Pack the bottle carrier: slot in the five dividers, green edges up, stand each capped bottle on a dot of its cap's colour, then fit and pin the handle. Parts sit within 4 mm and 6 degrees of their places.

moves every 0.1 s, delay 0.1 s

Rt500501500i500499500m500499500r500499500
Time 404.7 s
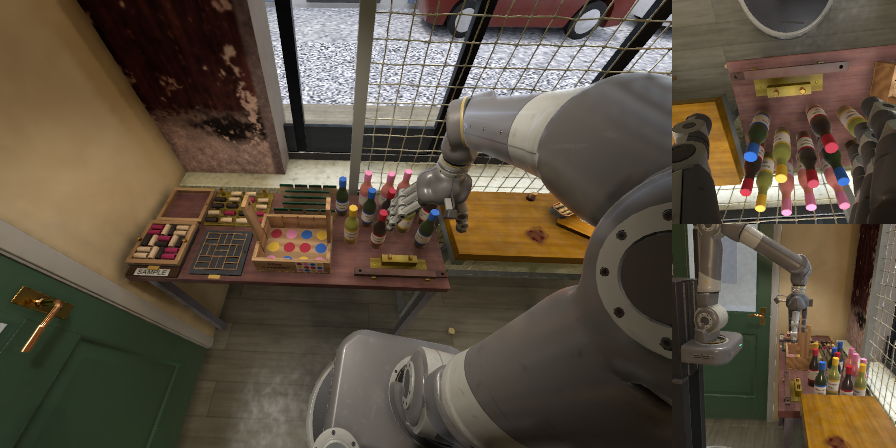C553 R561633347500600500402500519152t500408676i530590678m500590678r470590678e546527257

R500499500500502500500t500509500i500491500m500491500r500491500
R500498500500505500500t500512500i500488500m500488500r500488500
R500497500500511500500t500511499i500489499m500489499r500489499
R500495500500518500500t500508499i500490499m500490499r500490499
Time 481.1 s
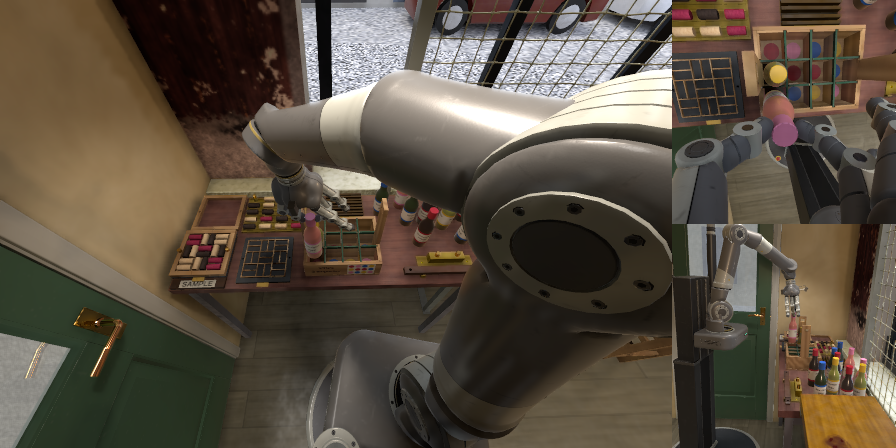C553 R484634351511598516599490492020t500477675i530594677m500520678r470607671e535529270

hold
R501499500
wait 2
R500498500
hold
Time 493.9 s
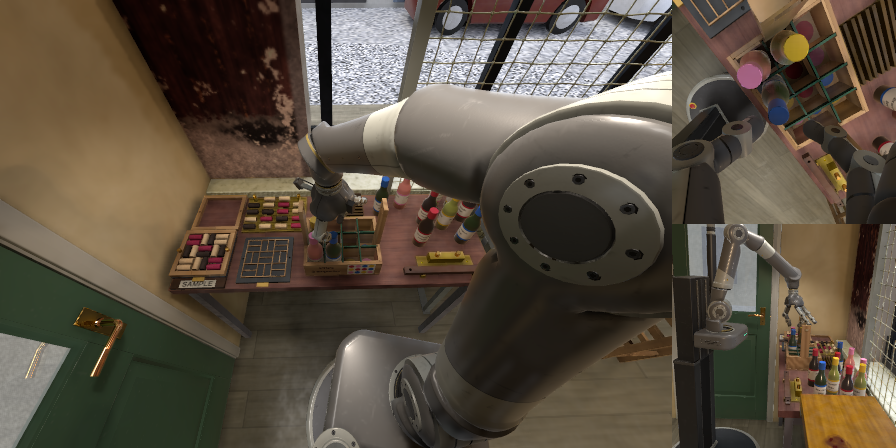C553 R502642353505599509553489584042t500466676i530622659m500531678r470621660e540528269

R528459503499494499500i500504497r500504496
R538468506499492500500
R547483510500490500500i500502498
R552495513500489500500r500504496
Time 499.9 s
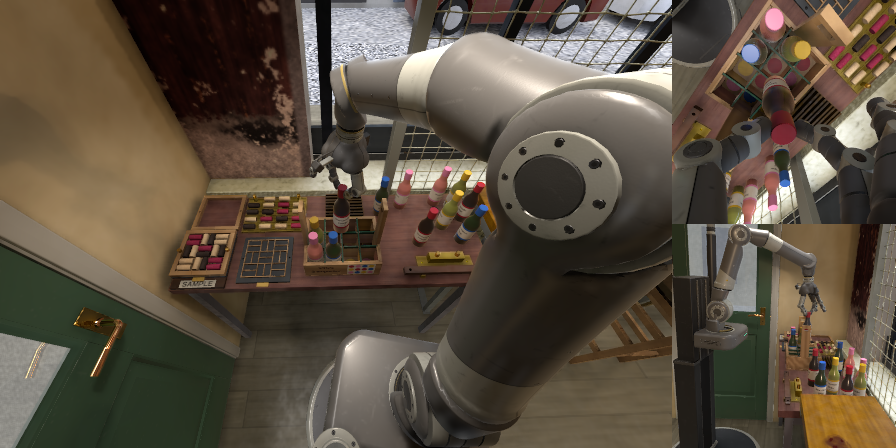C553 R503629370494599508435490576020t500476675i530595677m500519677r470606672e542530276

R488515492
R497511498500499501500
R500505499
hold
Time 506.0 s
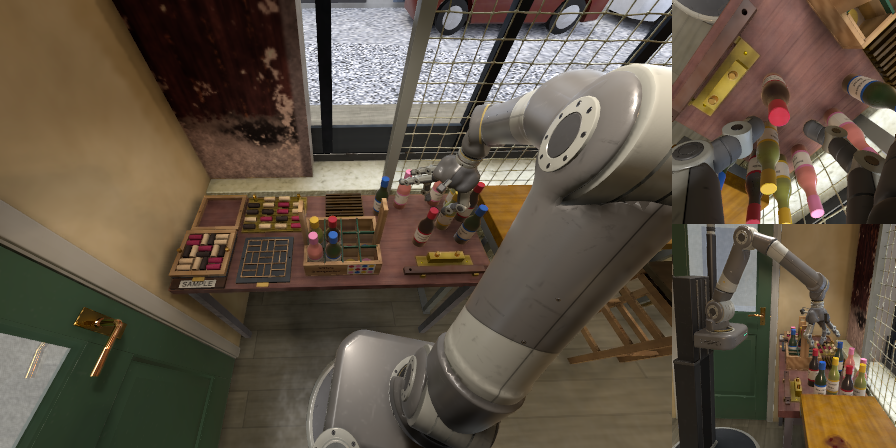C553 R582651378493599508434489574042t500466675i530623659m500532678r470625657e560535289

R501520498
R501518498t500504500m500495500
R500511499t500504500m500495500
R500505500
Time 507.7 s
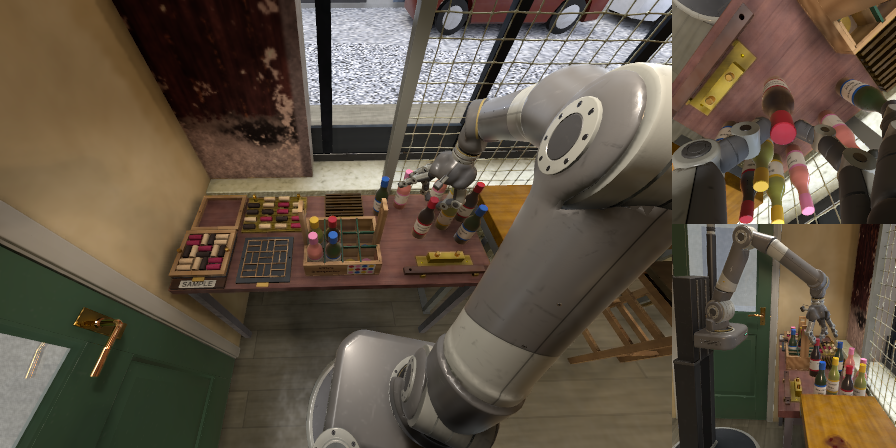C553 R574643379493599508431489572020t500476674i530607670m500519677r470606671e556533286

R451480514499494500500i500493504
R450485514500493500500i500494503r500494503
R449487513500493500500i500496502r500494503
R448489511500494500500i500496502
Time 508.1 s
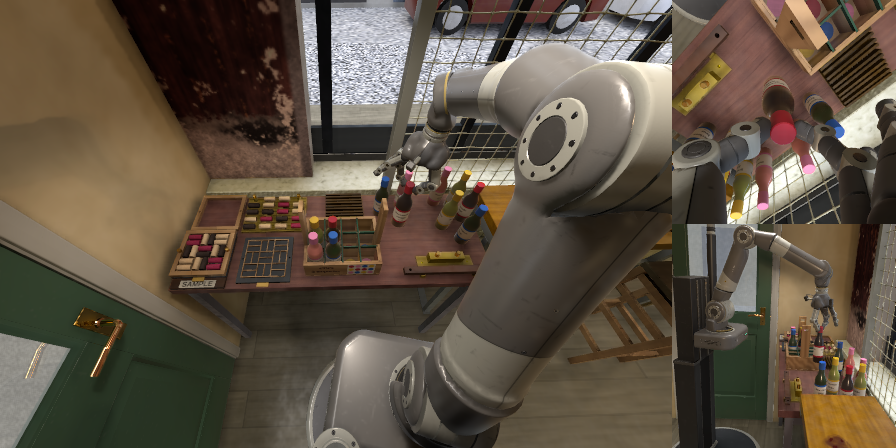C553 R553635385493599507424490565020t500476674i530601674m500519677r470598675e552533288

R447490511500494501500
R448490509500493501500
R447490508501493500500i500498501
R447490505501493500500
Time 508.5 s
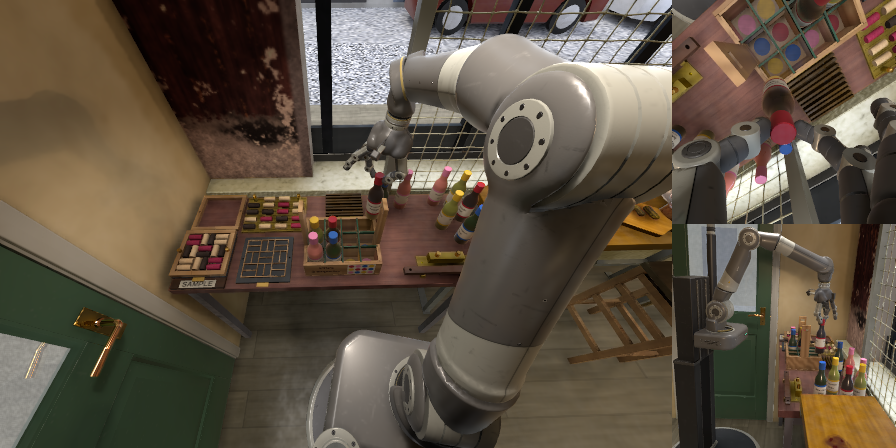C553 R529631390492600506418490557020t500476674i530598675m500519677r470595676e547535292

R446489503500493501500
R447490499500494501500
R448492496500494500500
R449496489500493500500
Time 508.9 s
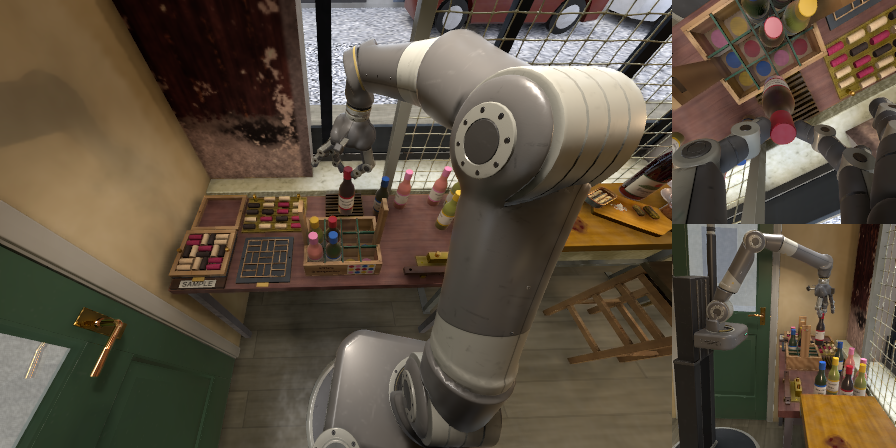C553 R505627391491599505413490549020t500476674i530597676m500519677r470595677e541537296

R451500483500493501500
R463508480501495501500
R476514481501496500500
R489515488
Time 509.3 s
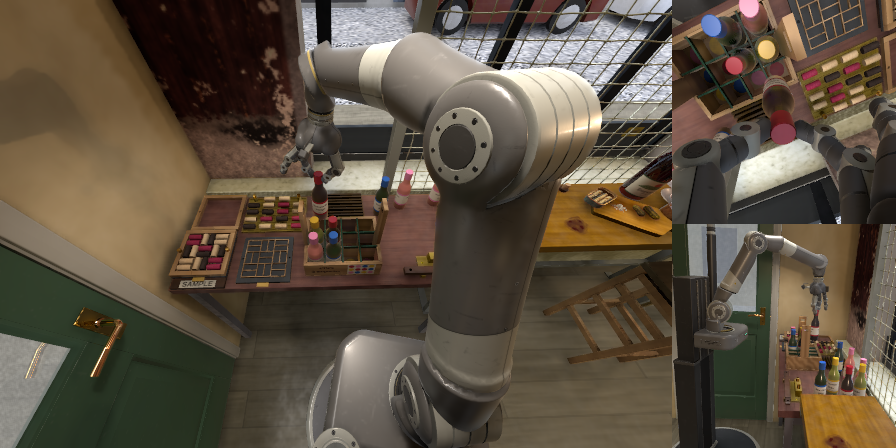C553 R486629384491599505409490540020t500476674i530597676m500519677r470595677e537537295

R496513495
R500507499
hold
R501498500
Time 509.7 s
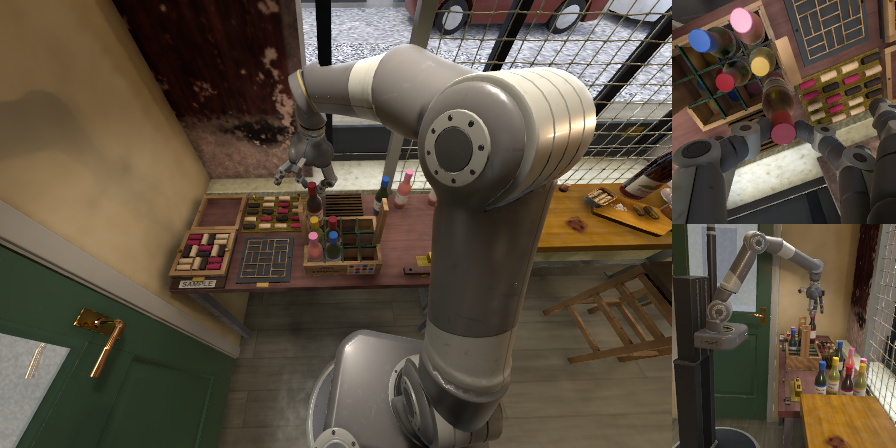C553 R484634381491599504409490539020t500476674i530597676m500519677r470595677e536537295

hold
R501499500
R501503500
R501507500
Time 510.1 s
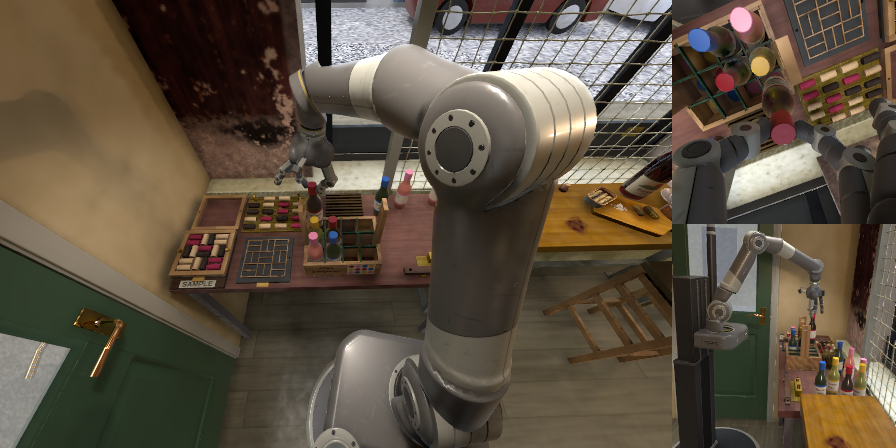C553 R484634382491599505409490539020t500476674i530597676m500519677r470595677e536537296

R501511500
R500514500
R500518500
R500521499
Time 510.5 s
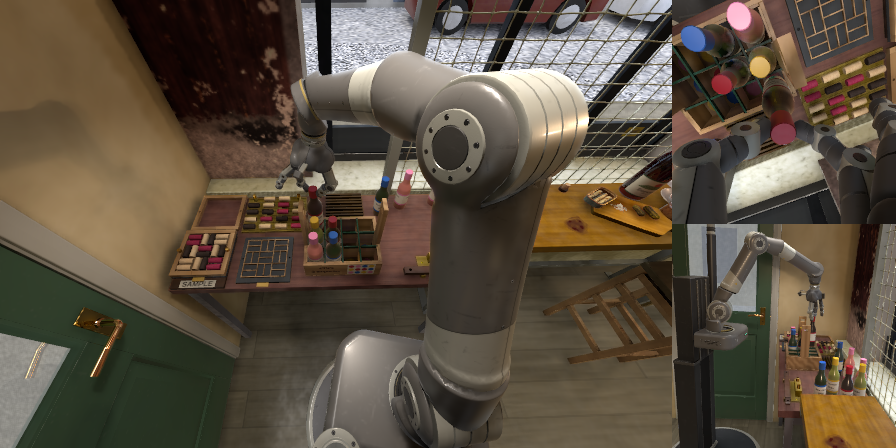C553 R484640382491599504409490539020t500476674i530597676m500519677r470595677e536538298

R501524500
R501525500
R500523499
R500517499
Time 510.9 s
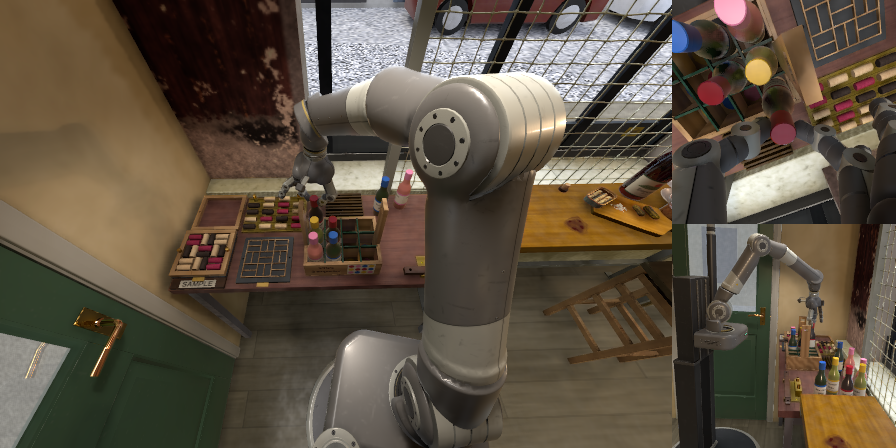C553 R484652382491599504409490539020t500476674i530597676m500519677r470595677e535541302

R501511499
R501508500t500526488i500499500m500461479
Rt500509497m500486495
R500499500t500499500i500501500m500501500
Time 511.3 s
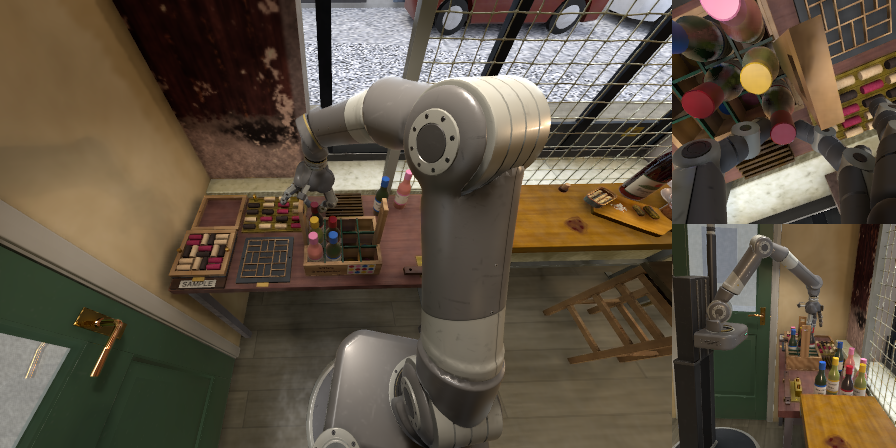C553 R484657382491599504409490539020t500475674i530596676m500519677r470595677e535542303

Rt500498500i500501500m500502500
Rt500497500m500502500
Rt500496500m500503500
Rt500492500i500513492m500509500r500515492
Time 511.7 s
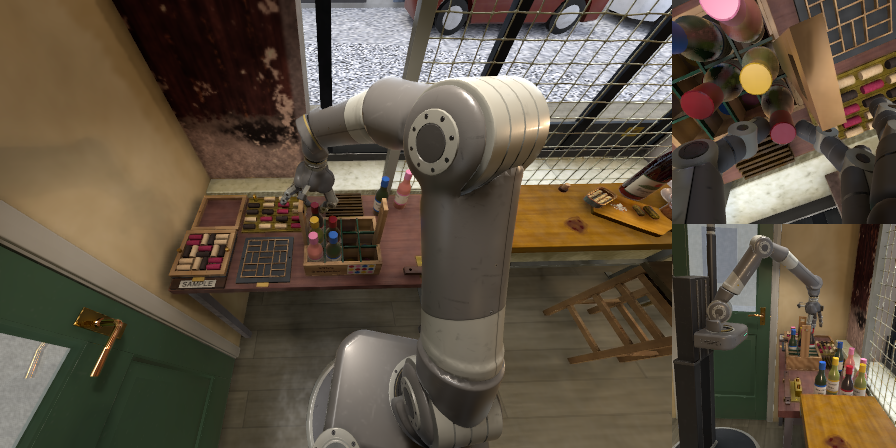C553 R484657382491599505409490539028t500471675i530597676m500523677r470595677e535541303

Rt500491501i500520487r500522487
Rt500495501i500520487r500522486
R500499500t500500501i500514489r500515489
R500494500i500509493r500509492
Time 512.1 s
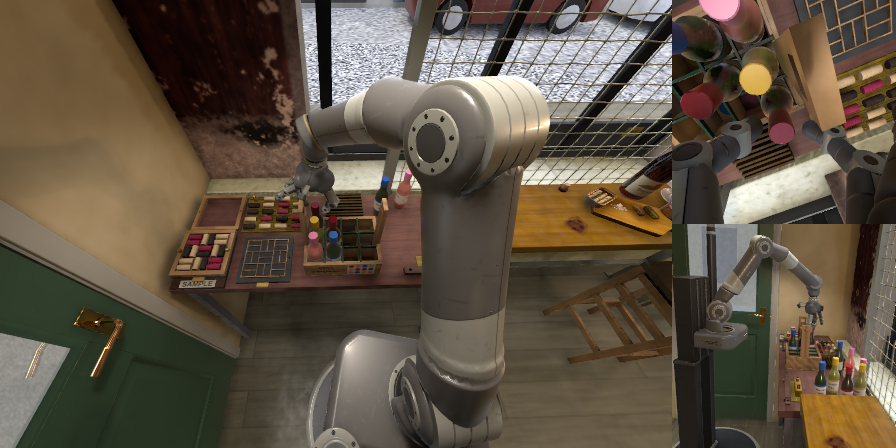C553 R484657382491599505409490539043t500465676i530619662m500531678r470618662e535541303

R501488500r500506495
R506482503i500503497
R513478507500502500500
R526480511499504500500i500501499
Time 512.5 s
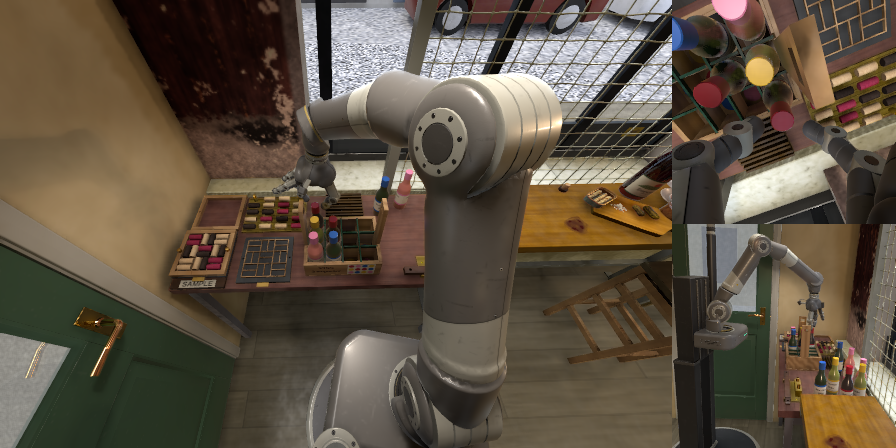C553 R487649383491599505409490540041t500466676i530621660m500531678r470625657e536540301

R538486513499506500500i500503497
R546492514500507500500i500503497
R549495512500507500500i500505496
R550496510500507500500i500503497
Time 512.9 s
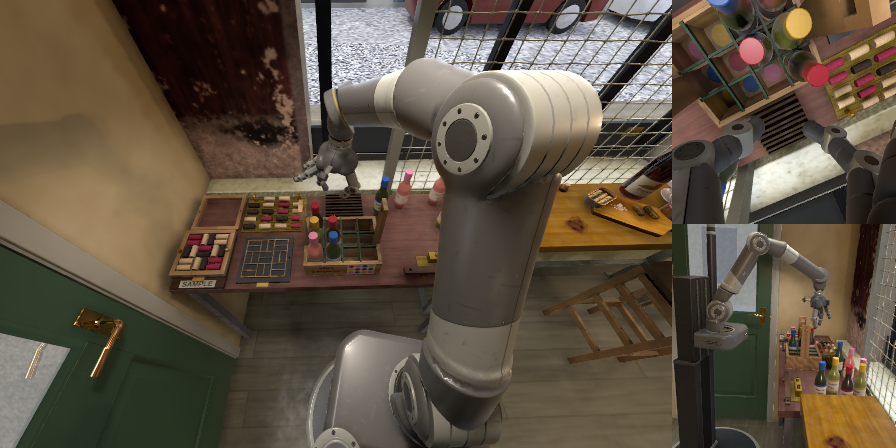C553 R506645389491599505413490549041t500466676i530620661m500531678r470624657e542538299

R551498509500507500500
R552499508500507500500i500505496
R552499507500508500500i500503497
R551499506500508500500
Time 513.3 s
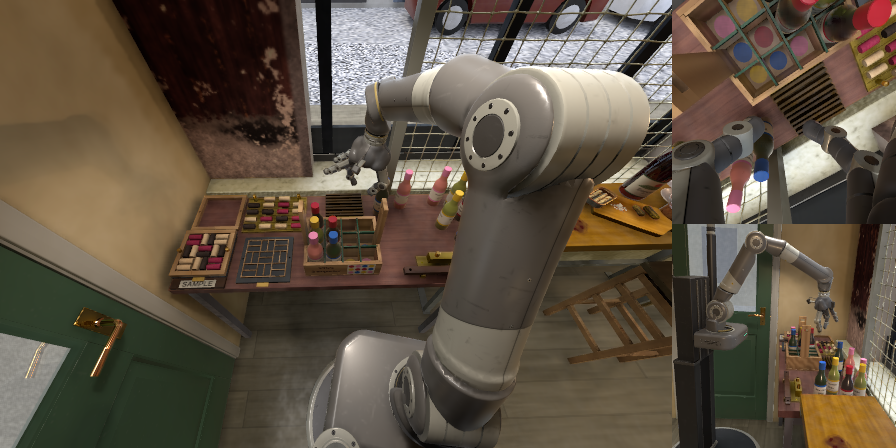C553 R529644393491599506420489559041t500466676i530621660m500531678r470624657e549538298

R552500505500507499500i500505496
R552500505500507499500i500503497
R551499505500507500500
R551499504500507500500i500505496
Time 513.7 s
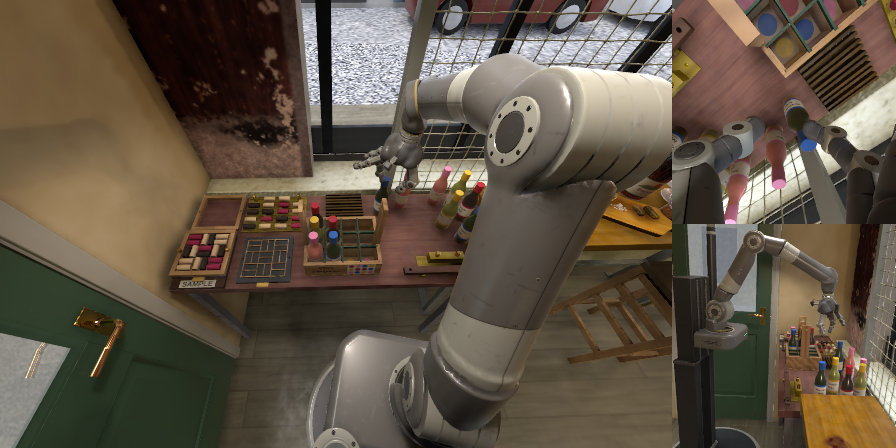C553 R552644395492599507427489567041t500466676i530620661m500531678r470624657e555538298

R552500503500507500500i500503497
R552499504500508500500
R551499503500508500500i500505496
R552500503500507499500i500503497
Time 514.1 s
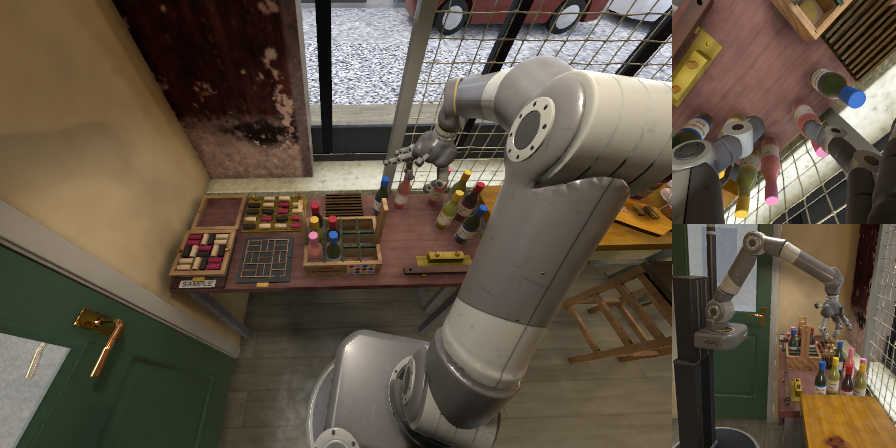C553 R575643396492599508435489575041t500466676i530620662m500531678r470624657e561540300

R552501503500507499500
R551503503500507500500i500505496
R549505502500507500500i500505496
R542507502500506499500
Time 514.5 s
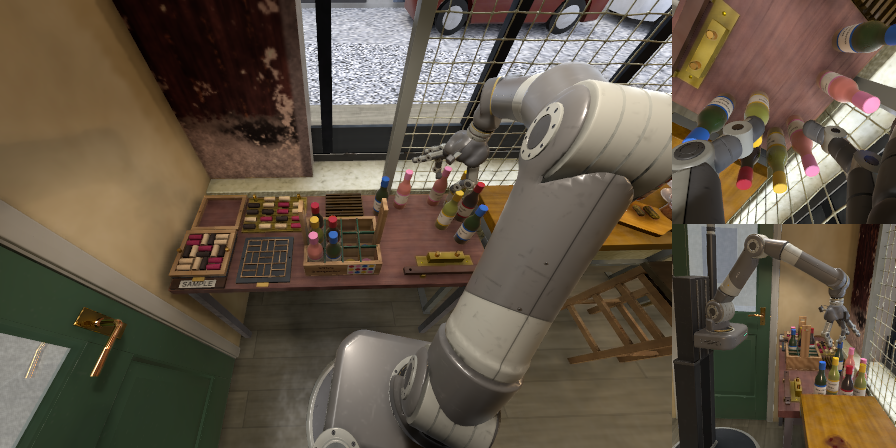C553 R598645397493599508443489582041t500466676i530622660m500531678r470624657e569545304

R533509501500505499500i500503497
R520510501
R509510501500501500500
hold
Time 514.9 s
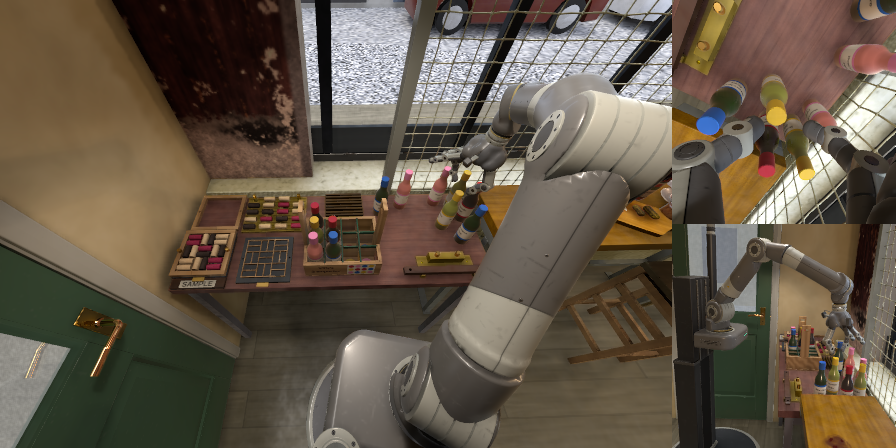C553 R608649398494599508447490584041t500466676i530624657m500531678r470624657e574548307

R500501499
hold
hold
R500504499
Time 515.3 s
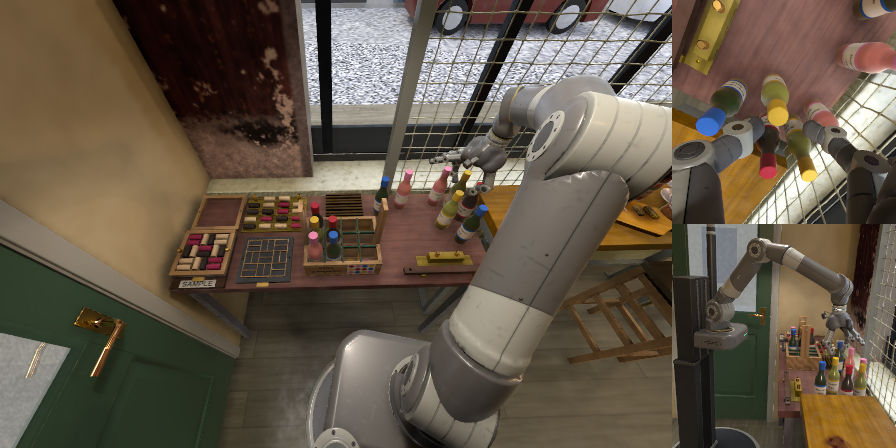C553 R608649398494599508448490585041t500466676i530625657m500531678r470624657e574548307

R500509498t500504500m500497501
R501515498t500505500m500496501
R501520498t500505500m500496500
R500518499t500505500m500494500
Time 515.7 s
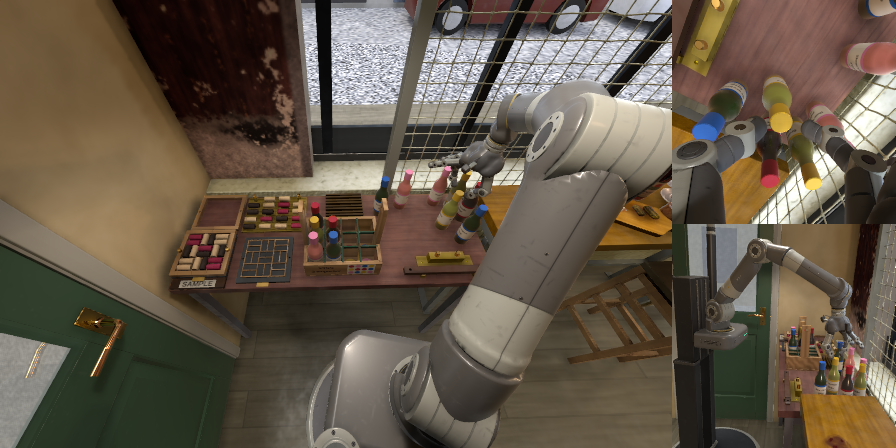C553 R609656397494599508447490584034t500470676i530625657m500528678r470624657e575549308

R499511500t500505500m500494500
R499505500t500505500m500495500
Rt500501500m500494500
R500500500t500501500m500498500
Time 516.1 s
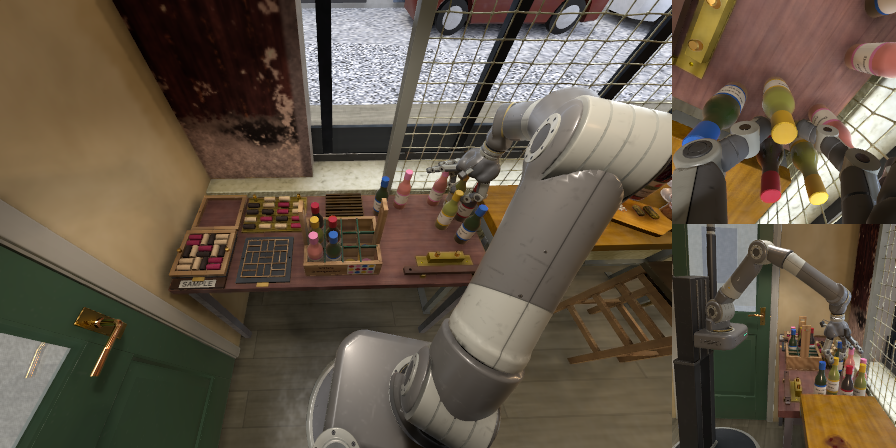C553 R608659397494599508448490585025t500474676i530625657m500522679r470624657e575550309

Rt500514495i500496503m500479491r500498502
Rt500528488i500493506m500461479r500494505
Rt500537481i500492506m500449467r500493506
R500498500i500492506m500450468r500492506
R500494500i500492506m500449468r500492506
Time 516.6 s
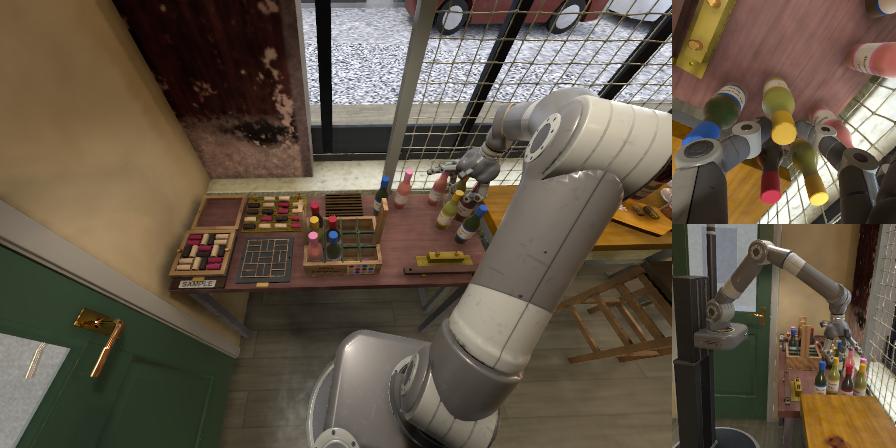C553 R608659397494599508448490585020t500477675i530617663m500520677r470619662e575550308

R500488499i500492505r500492506
R496479493501501500500i500492505r500492505
R492472486501502500500i500492505r500492505
R484472474500503500500i500492505r500492505
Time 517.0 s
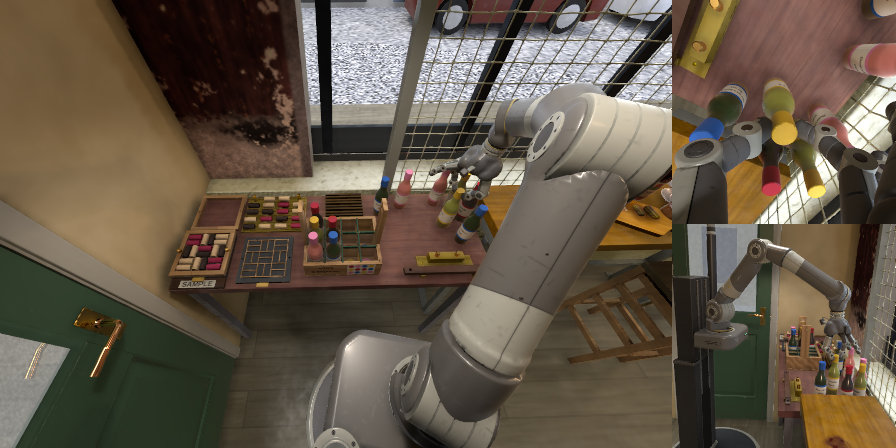C553 R607653395494599509448489585020t500477675i530608669m500520677r470608669e572545303

R477476465499505500500i500492504r500492504
R472480461499506500500i500491504r500494503
R469483460500506500500
R466486461499506500500i500496502r500495502
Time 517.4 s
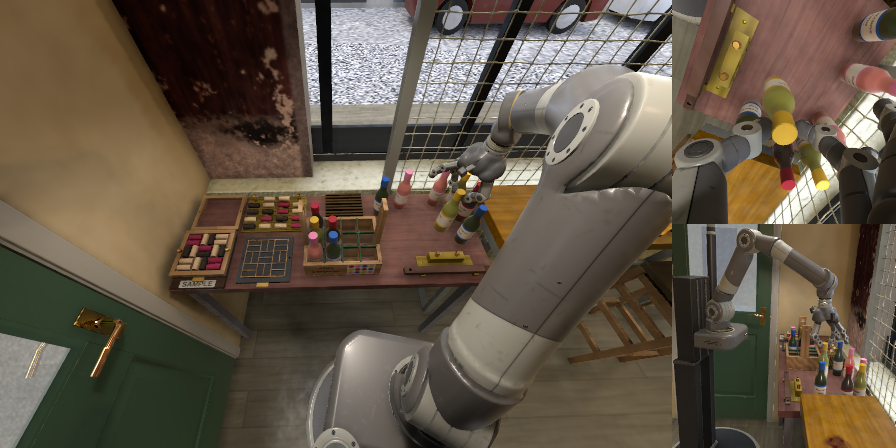C553 R597643380496599510455489589020t500477675i530597674m500520677r470600674e562534287

R463487463499505500500
R461487467499505501500
R459487469499506501500
R457487473499506500500
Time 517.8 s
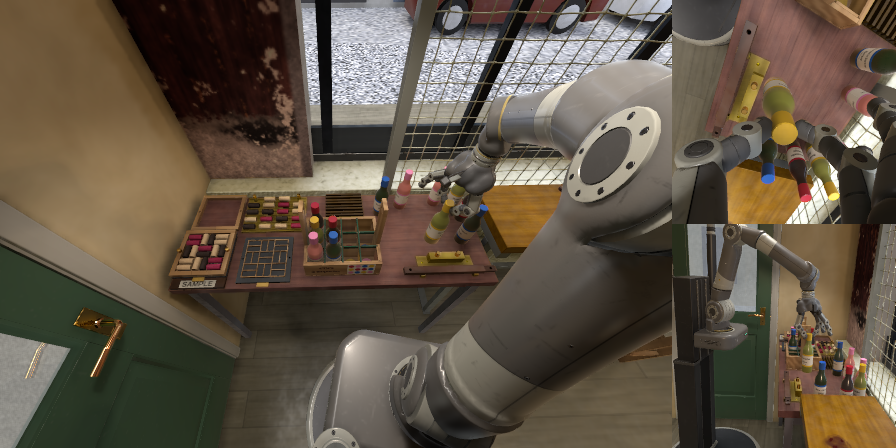C553 R580638364496599511463489592020t500477675i530595676m500520677r470595676e552528269

R454487476499505500500
R452488480499506501500
R452488484499506501500
R451487488499505501500
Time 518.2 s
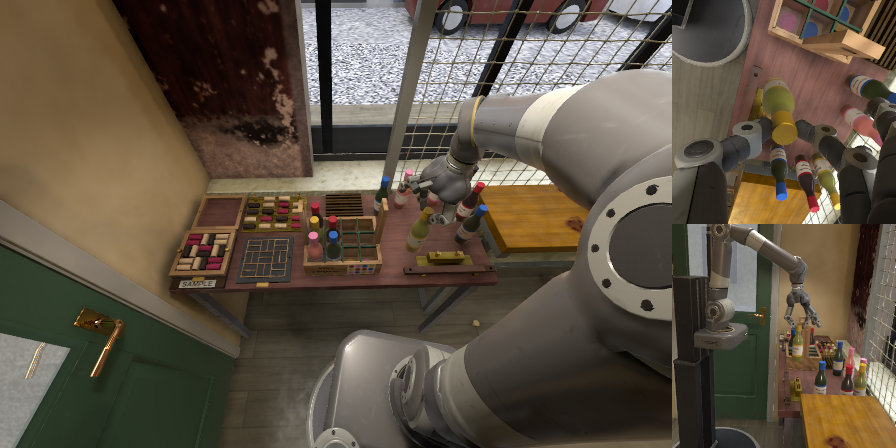C553 R560633354498599511471489595020t500477675i530595676m500520677r470595676e545527255

R449487491500505501500
R449489495500506500500
R449491498499506500500
R449494502499505501500
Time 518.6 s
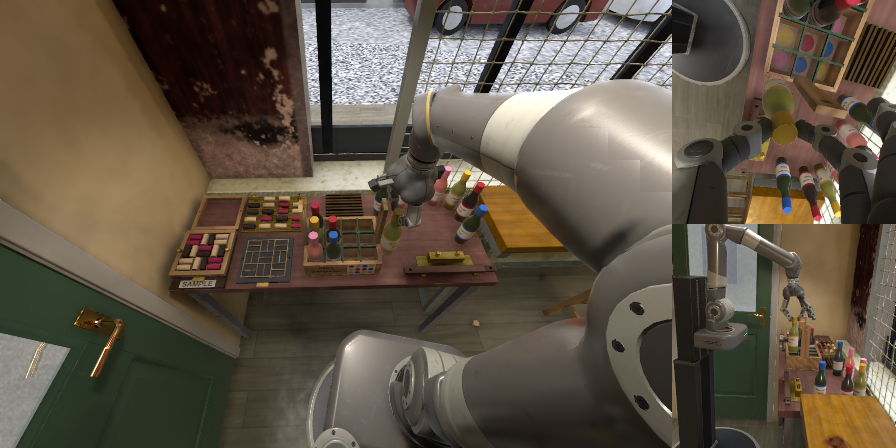C553 R537628351499599511480489597020t500477675i530595676m500520677r470595676e542527250

R450499504500505501500
R460507504500505501500
R471514504500503501500
R485515502
